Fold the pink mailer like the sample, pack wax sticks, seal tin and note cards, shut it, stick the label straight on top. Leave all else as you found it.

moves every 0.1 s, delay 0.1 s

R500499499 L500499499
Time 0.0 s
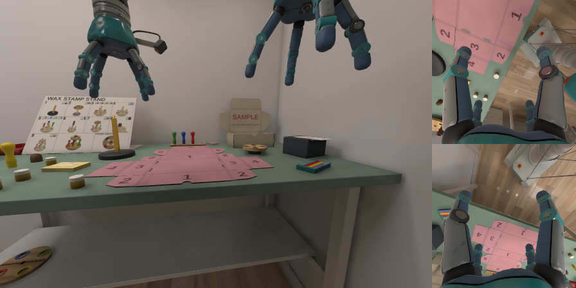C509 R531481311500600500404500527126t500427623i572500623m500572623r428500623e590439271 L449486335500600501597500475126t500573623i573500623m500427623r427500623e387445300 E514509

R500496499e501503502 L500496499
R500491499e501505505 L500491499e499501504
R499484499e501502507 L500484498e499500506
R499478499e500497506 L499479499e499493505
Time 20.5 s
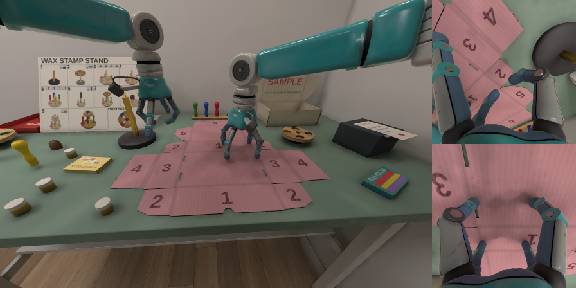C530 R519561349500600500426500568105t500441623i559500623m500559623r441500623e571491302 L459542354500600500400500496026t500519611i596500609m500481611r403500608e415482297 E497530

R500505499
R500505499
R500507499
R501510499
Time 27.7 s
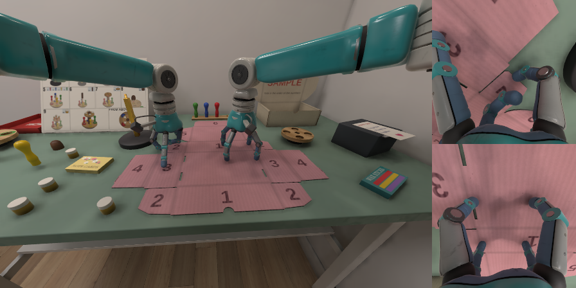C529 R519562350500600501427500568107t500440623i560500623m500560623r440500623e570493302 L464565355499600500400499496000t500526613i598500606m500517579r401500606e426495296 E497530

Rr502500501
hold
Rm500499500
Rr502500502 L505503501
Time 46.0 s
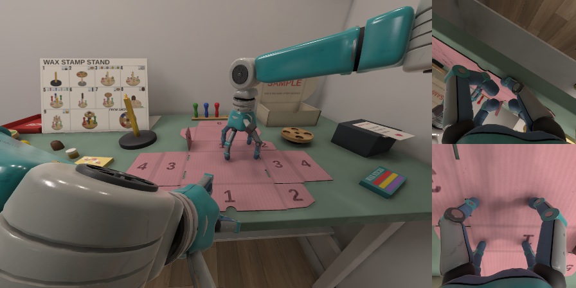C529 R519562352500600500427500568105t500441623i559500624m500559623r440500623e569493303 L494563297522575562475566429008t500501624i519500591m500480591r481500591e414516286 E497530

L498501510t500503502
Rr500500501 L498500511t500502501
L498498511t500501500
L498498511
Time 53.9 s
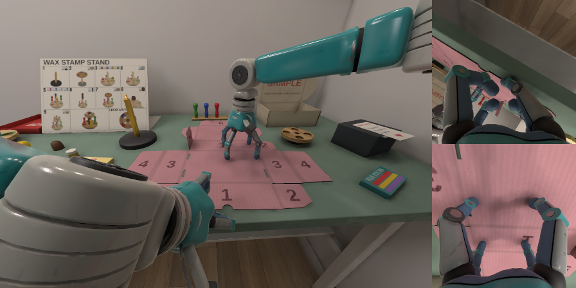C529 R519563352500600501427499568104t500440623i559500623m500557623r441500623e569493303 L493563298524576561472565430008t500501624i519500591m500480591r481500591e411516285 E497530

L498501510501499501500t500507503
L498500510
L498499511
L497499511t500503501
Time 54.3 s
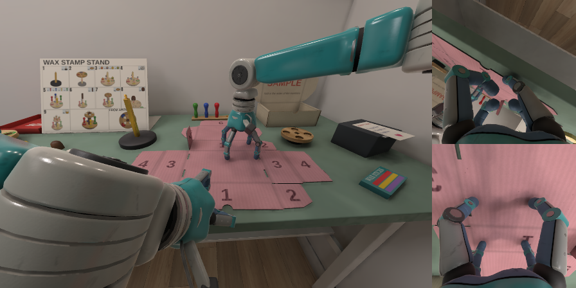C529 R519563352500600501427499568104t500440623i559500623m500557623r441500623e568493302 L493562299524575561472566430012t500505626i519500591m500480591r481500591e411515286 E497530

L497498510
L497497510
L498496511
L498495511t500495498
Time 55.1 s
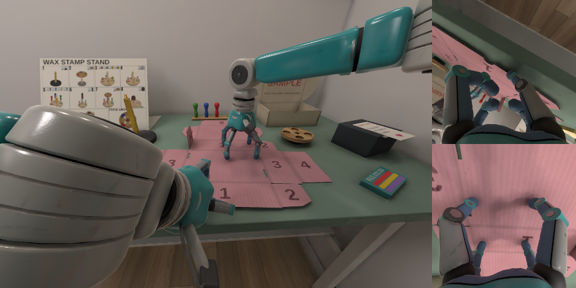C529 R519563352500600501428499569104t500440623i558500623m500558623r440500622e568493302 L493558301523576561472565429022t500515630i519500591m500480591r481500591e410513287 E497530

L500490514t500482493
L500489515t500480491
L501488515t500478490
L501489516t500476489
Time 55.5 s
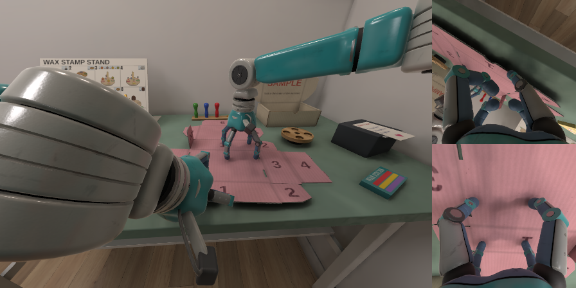C529 R519563352500600501427499569105t500440623i558500623m500559623r439500622e568493302 L492555302523577560472564429023t500516630i519500591m500480591r481500591e410511288 E497530

L502493514t500475488
L502497513t500474487
Lt500487491
Lt500503502
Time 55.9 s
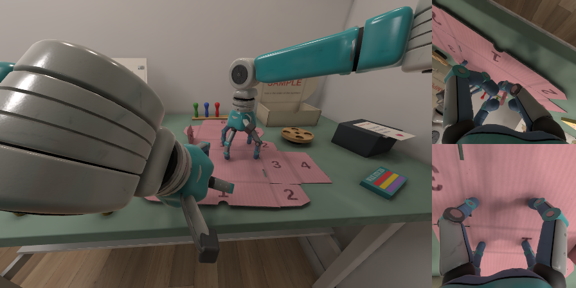C530 R519563352500600500427500569105t500440623i558500623m500559623r439500622e568493302 L492553305522576561473565429000t500494620i519500591m500480591r481500591e410509288 E497530

R502519496 Lt500509505
Lt500508505
L500500493
L499500482500500499500t500502501
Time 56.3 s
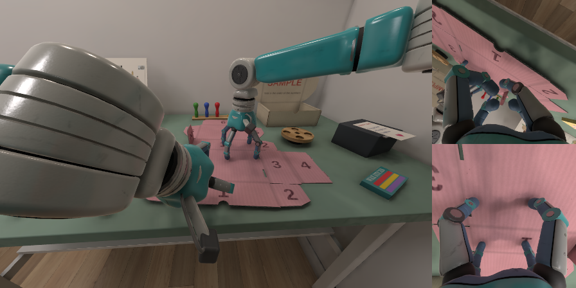C530 R519563352500600500427500569105t500440623i558500623m500559623r439500622e569493302 L492552305523575562473566430005t500499622i519500591m500480591r481500591e410509288 E497530

L499499477
L500499478
L500500487
L500500496499501499500
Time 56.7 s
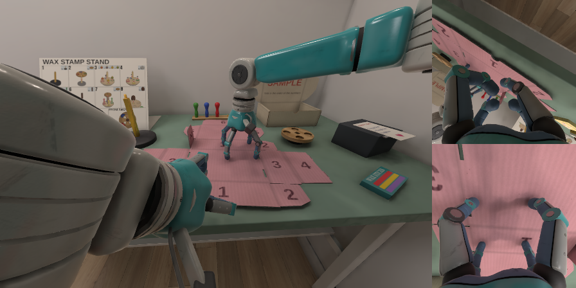C530 R519563352500600500427500569105t500440623i558500623m500559623r439500622e569493302 L492552295524575562473566430007t500500623i519500591m500480591r481500591e411513287 E497530

L500500501
L500500502500500500500
hold
hold
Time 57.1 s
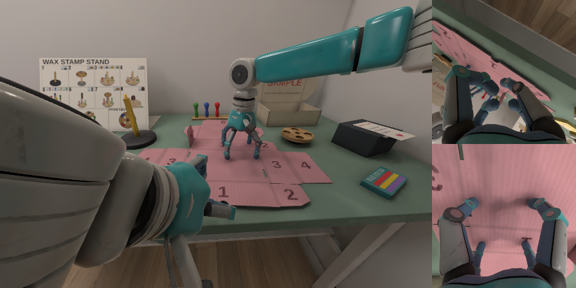C530 R519563352500600500427500569105t500440623i558500623m500559623r439500622e569493302 L492553295525575562473566430007t500500623i519500591m500480591r481500591e411513286 E497530

L498504503500501500500
L496510505500502500500e492497499
L495516506500503500500
L496518506
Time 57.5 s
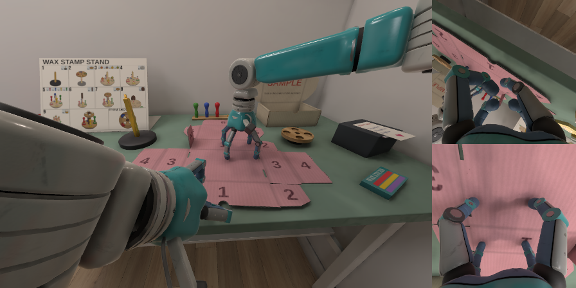C530 R519563352500600500427500569105t500440623i558500623m500559623r439500622e569493302 L491556296526575561472567431007t500500623i519500591m500480591r481500591e409513286 E497530

L498515503499502500500
L499509502
L500505501
hold
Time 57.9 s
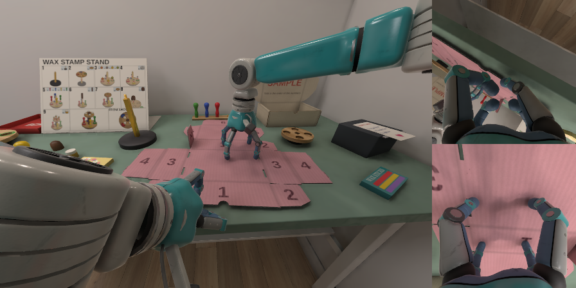C530 R519563352500600500427500569105t500440623i558500623m500559623r439500622e569493302 L490561297527575560470566431007t500500623i519500591m500480591r481500591e406514284 E497530

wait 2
L500500502
L500503502
L500505501
L500505501
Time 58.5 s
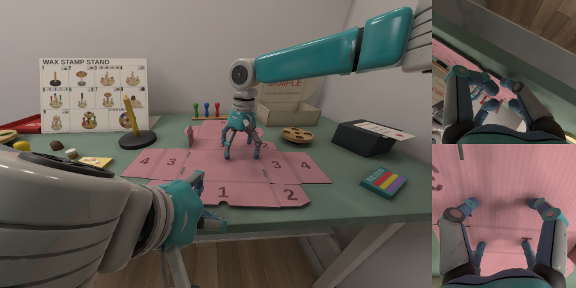C530 R519563352500600500427500569105t500440623i558500623m500559623r439500622e568493302 L490562297527575560470566431007t500500623i519500591m500480591r481500591e406515284 E497530

L500505501
L500506501
L501506501
L500498502
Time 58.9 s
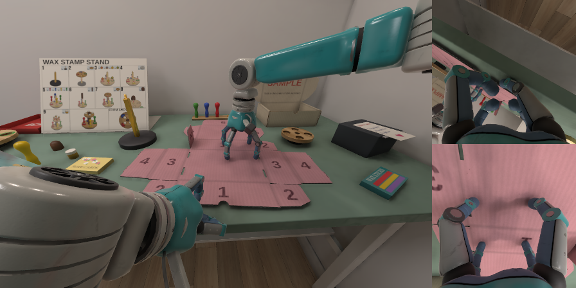C530 R519563352500600500427500569105t500440623i558500623m500559623r439500622e568493302 L490565297527575560470566431005t500498622i519500591m500480591r481500591e406516283 E497530

L500497502
Lt500503502
Lt500501501
hold
hold
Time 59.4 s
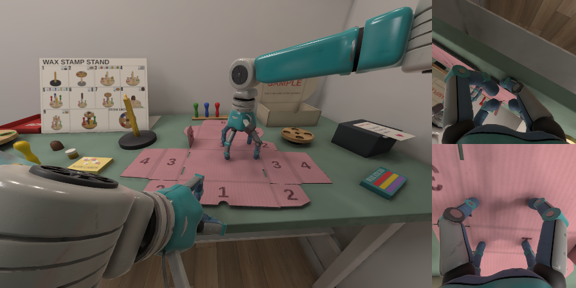C530 R519563352500600500427500569105t500440623i558500623m500559623r439500622e569493302 L490564297527575560470566431006t500499623i519500591m500480591r481500591e406516283 E497530

L501503502t500502501
L501506504
L501505507
L500504510t500506503
L500503512
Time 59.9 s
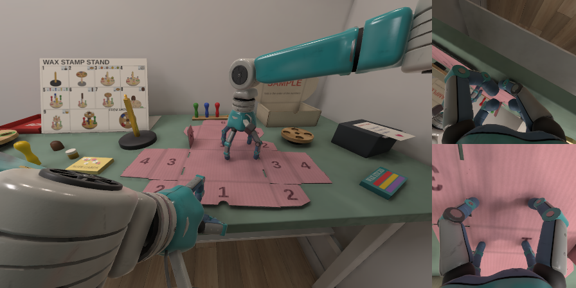C529 R519563352500600500427500569105t500440623i558500623m500559623r439500622e568493302 L490565298528575560470566431002t500496621i519500591m500480591r481500591e406516283 E497530

L500503511t500508504
hold
L499504508t500508505
Lt500509505
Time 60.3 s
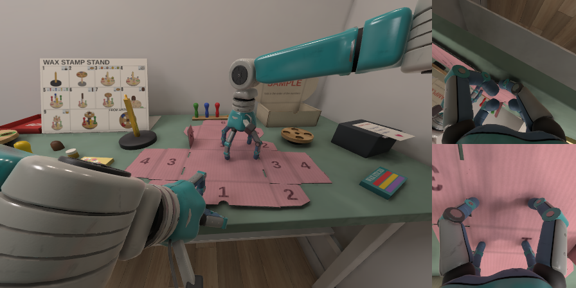C529 R519563352500600500427500569105t500440623i558500623m500559623r439500622e568493302 L491565300528575560470566431003t500497621i519500591m500480591r481500591e406516284 E497530

hold
Lt500510505
L499504508500498501500t500511505
L499504509500497502500t500511506
Lt500511506
L499504510t500511506
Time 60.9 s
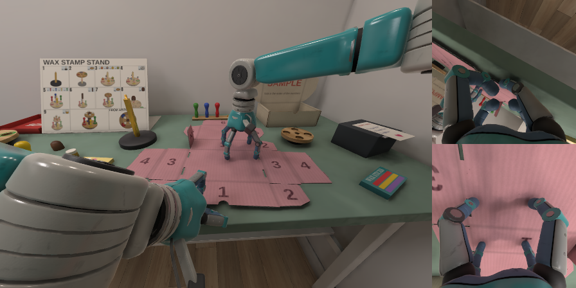C529 R519563352500600500427500568105t500440623i558500623m500559623r439500622e568494302 L491565300526575560470566431005t500498622i519500591m500480591r481500591e406516284 E497530

L499503510t500512506
L499502510
L499502510t500512505
L498502510
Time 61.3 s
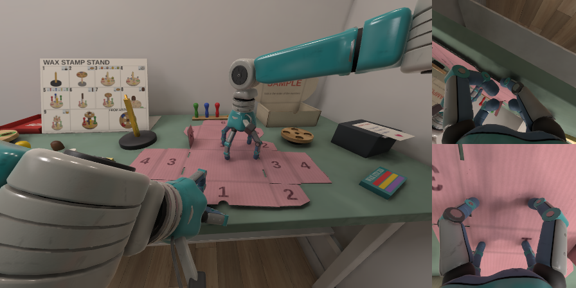C529 R519563352500600500427500568105t500441623i558500623m500559623r438500622e568494302 L491564300526575560470566431007t500500623i519500591m500480591r481500591e407516284 E497530

L498501510
L498500510t500508504
L498499510501499501500t500508504
L498498510
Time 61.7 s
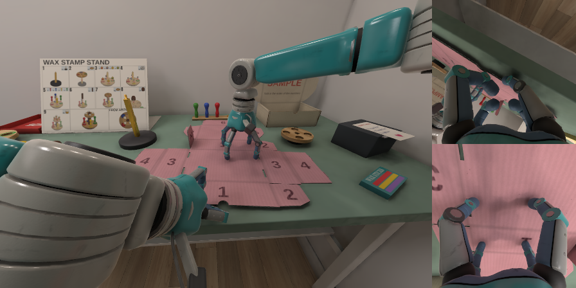C529 R519563352500600500427500568105t500441623i558500623m500559623r438500622e568493302 L491563301526576560470566431012t500505625i519500591m500480591r481500591e407515284 E497530

L498498511
L498497511t500501501
L498497511t500498500
L498496511t500496499
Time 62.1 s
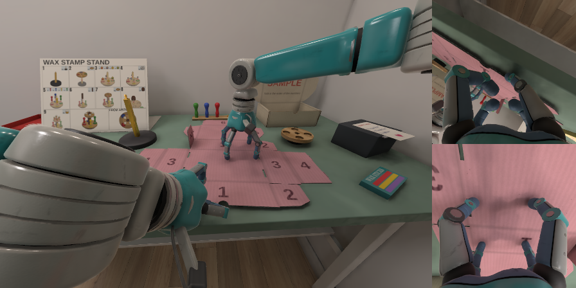C529 R519563352500600500427500568105t500441623i558500623m500559623r438500622e568493302 L491561302526575560470566431018t500511628i519500591m500480591r481500591e407514285 E497530

L498495511
L498494512t500492497
L499492512t500490496
L499492512t500488495
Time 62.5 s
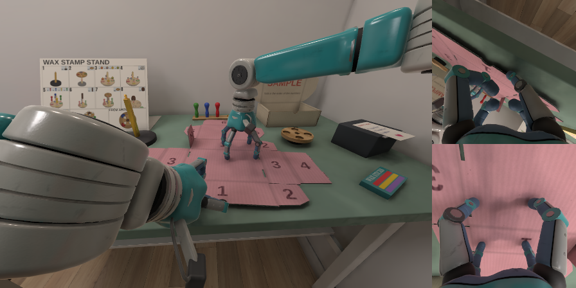C529 R519563352500600500427500569105t500441623i558500623m500559623r438500622e568493302 L491559303526576560470565430022t500515630i519500591m500480591r481500591e406513286 E497530

L499491513t500486494
L499490515t500484493
L500489516t500483492
L501490515t500482491
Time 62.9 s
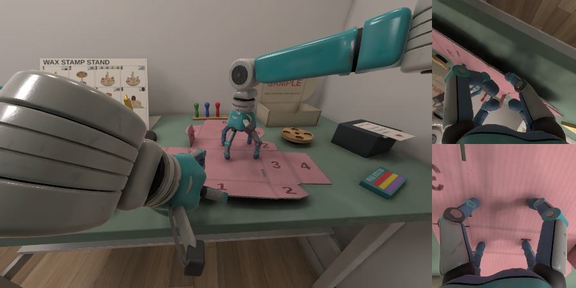C529 R519563352500600500427500569105t500441623i558500623m500560623r438500622e568493302 L490555304525576560470565430017t500510628i519500591m500480591r481500591e406511287 E497530

L501494514t500483491
L501498511t500486492
hold
hold
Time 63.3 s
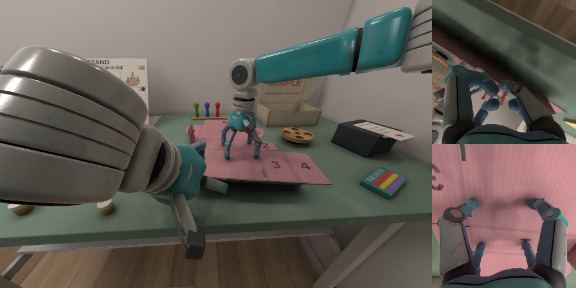C529 R519563352500600500427500568105t500441623i558500623m500559623r438500622e568493302 L490553306525576561470566431001t500494620i519500591m500480591r481500591e406509287 E497530

Lt500495497
Lt500498499
L501498507499502501500t500500499
L500496512496503502500t500501500
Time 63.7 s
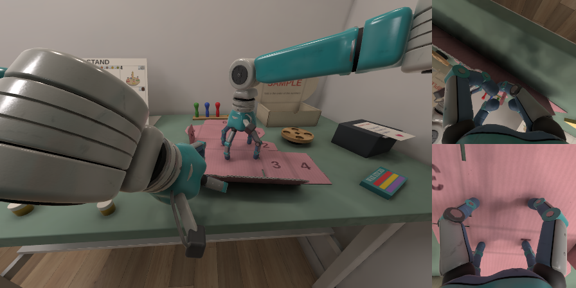C530 R519563352500600500427500568105t500441623i558500623m500559623r438500622e568493302 L490553307525575561470566431000t500492619i519500591m500480591r481500591e406509287 E497530

L498495518494505502500t500502501
L496494521493506503500t500500501
L494495524492507504500t500501501
L493495527489508506500t500502502
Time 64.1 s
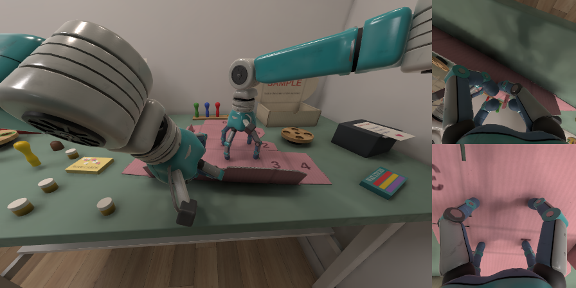C529 R519563352500600500427500568105t500441623i558500623m500559623r438500622e568493302 L490551311526581553463559428000t500494619i519500591m500480591r481500591e404503289 E497530

L490496528488509507500t500503502e497471508
L488497529488509507500t500503502
L488501528489509507500t500503502
L491504527490507507500t500502501
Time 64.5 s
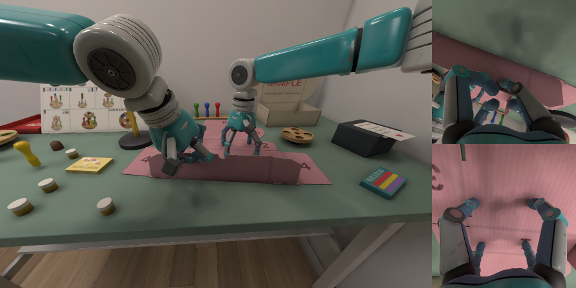C530 R519563352500600500427500568105t500441623i558500623m500559623r438500622e568493302 L485550322523591533447540426006t500499623i519500591m500480591r481500591e402493292 E497530

L495506524491504506500
L498507520492502506500
L499506513495501504500
L500503507498500502500
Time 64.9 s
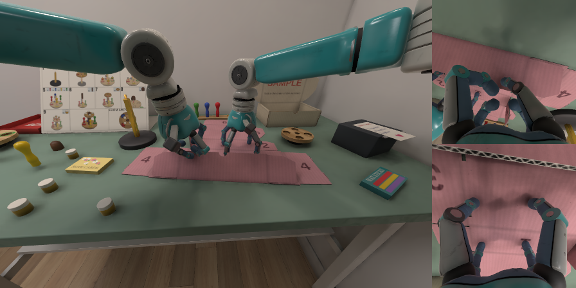C530 R519563352500600500427500568105t500441623i558500623m500559623r438500622e568493302 L484553330516597520439526425008t500501624i519500591m500480591r481500591e407490294 E497530

Lt500499499
hold
Lt500498499
L499502505
L499504505
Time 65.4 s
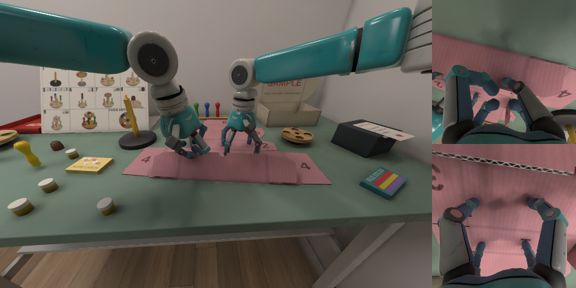C529 R519563352500600500427500568105t500441623i558500623m500559623r438500622e568493302 L484553330516597519439525424008t500501624i519500591m500480591r481500591e409490295 E497530

L499505506t500497499
hold
L500505506t500498499
hold
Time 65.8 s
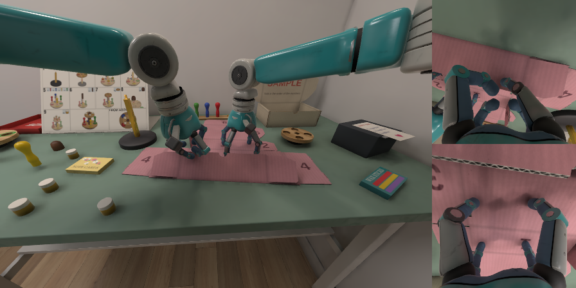C529 R519563352500600500427500568105t500441623i558500623m500559623r438500622e568494302 L484553331516597519439525424007t500500624i519500591m500480591r481500591e409490295 E497530

L500505506t500498498
L500505506
L500506506
Lt500497499
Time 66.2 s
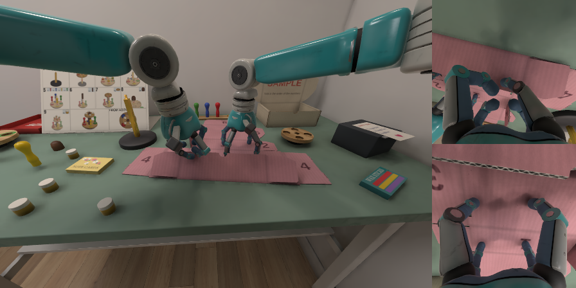C529 R519563352500600500427500568105t500441623i558500623m500559623r438500622e568494302 L484554331516597519439525424007t500501623i519500591m500480591r481500591e409490295 E497530

Lt500497499
Lt500497499
hold
Lt500498500
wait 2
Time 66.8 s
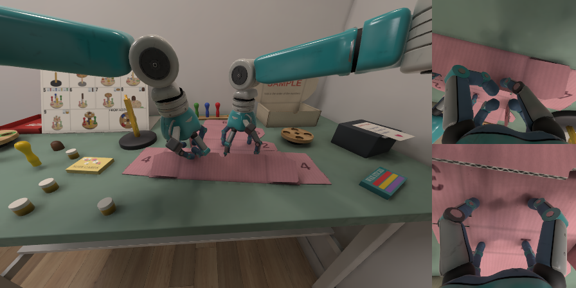C529 R519563352500600500427500568105t500441623i558500623m500559623r438500622e568494302 L484554331516597519439525424006t500500623i519500591m500480591r481500591e409490295 E497530

hold
L500506507
hold
hold
hold
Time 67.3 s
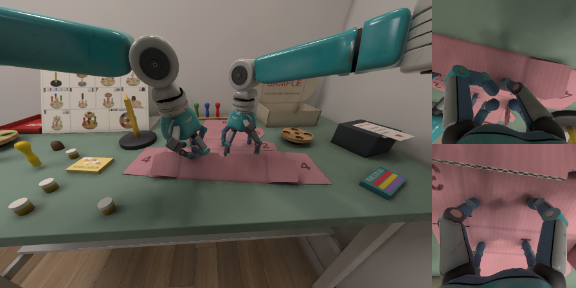C529 R519563352500600500427500568105t500441623i558500623m500559623r438500622e568494302 L484554331516597519439525424006t500500623i519500591m500480591r481500591e409490295 E497530

hold
hold
Lt500499499
hold
hold
L500505506
hold
L500506506
hold
Lt500499500
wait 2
R502519496
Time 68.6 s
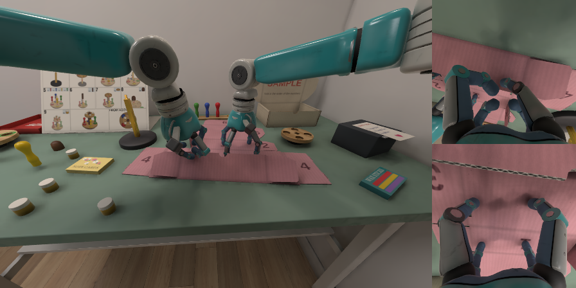C529 R519563352500600500427500568105t500441623i558500623m500559623r438500622e568494302 L484554331516597519439525424006t500500623i519500591m500480591r481500591e409490295 E497530

hold
hold
hold
Lt500499501
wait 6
Lt500500499
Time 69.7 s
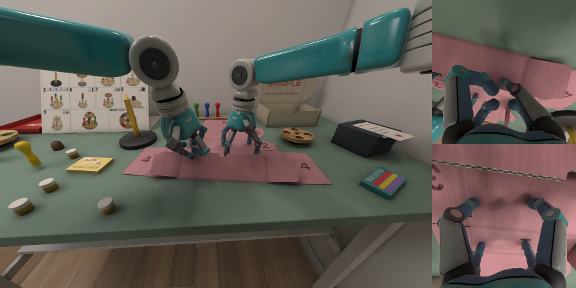C529 R519563352500600500427500568105t500441623i558500623m500559623r438500622e568494302 L484554331516597519439525424006t500499624i519500591m500480591r481500591e409490295 E497530

hold
hold
Lt500500499
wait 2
Lt500499500
L500506506
Lt500498500
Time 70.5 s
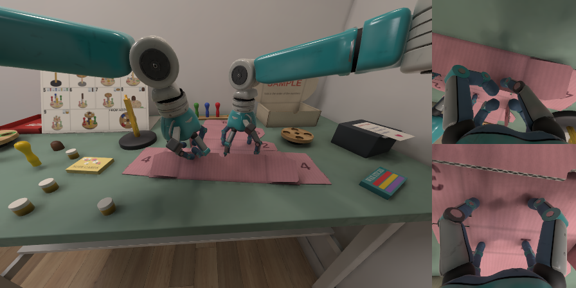C529 R519563352500600500427500568105t500441623i558500623m500559623r438500622e568494302 L484554331516597519439525424007t500500622i519500591m500480591r481500591e409491295 E497530

R502520496 Lt500499500
hold
hold
Lt500500501
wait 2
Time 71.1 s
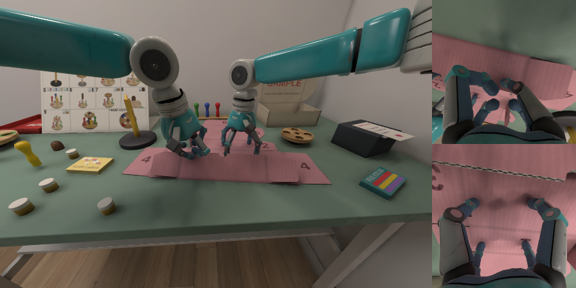C529 R519563352500600500427500568105t500441623i558500623m500559623r438500622e568494302 L484554331516597519439525424006t500500623i519500591m500480591r481500591e409491295 E497530

hold
hold
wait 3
L500500502
L499496498499500501500
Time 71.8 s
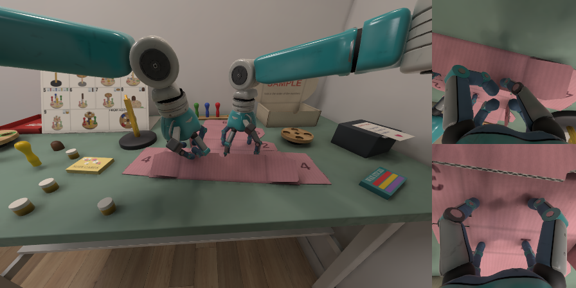C529 R519563352500600500427500568105t500441623i558500623m500559623r438500622e568494302 L484554331516597519439525424006t500499623i519500591m500480591r481500591e409491295 E497530

L497493494499499501500
L496489485502499499500
R502519496 L497487477504500497500t500501501
L498490472504500497500t500501500
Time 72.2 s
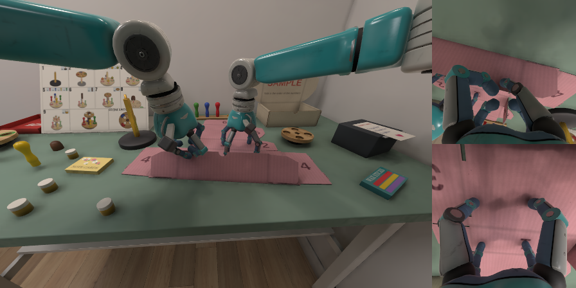C530 R519563352500600500427500568105t500441623i558500623m500559623r438500622e568493302 L482550325516596521440526424006t500499623i519500591m500480591r481500591e406489294 E497530

L498494471503500498500t500501500
L499498474
L499501479
L500501488
